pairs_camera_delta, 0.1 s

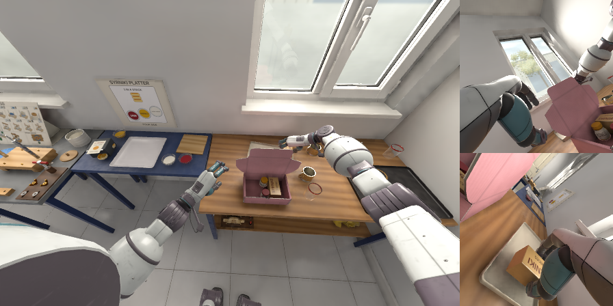R 369 -23 993, -8 36 93, -96 -28 3, 51, tips 22 18 153, 30 88 155, 6 90 154. L -38 106 692, 48 -11 87, -33 89 30, 61, tips 21 -17 153, 30 -98 155, 6 -99 155. Base. Head 11 48. Camera 803, 0 -66 -75

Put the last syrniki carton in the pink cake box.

R: position x=+1 y=-29 z=-39 rotation rx=+0.0 ry=-0.3 rz=+0.1 grip=-15 thumb thumb_x=+2 thumb_y=+22 thumb_z=-3 index index_x=+0 index_y=-14 index_z=-3 middle middle_x=+0 middle_y=-7 middle_z=-2 | L: position x=+0 y=+0 z=+0 thumb thumb_x=+0 thumb_y=+0 thumb_z=+0 index index_x=+0 index_y=+0 index_z=+0 | base forward=+0 left=+0 turn_left=+0.0
